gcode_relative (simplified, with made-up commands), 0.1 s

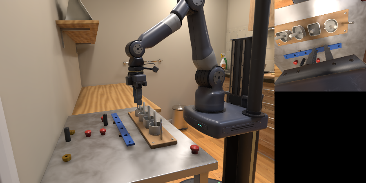R 456 29 150, 0 0 -100, -8 100 0, 27. Base. Camera 644 725 342, -26 -95 -20, -96 27 -6

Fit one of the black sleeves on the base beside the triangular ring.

G91 G1 X17.0 Y-18.7 Z-6.8 A0.1 B0.1 C-2.2 S36.7
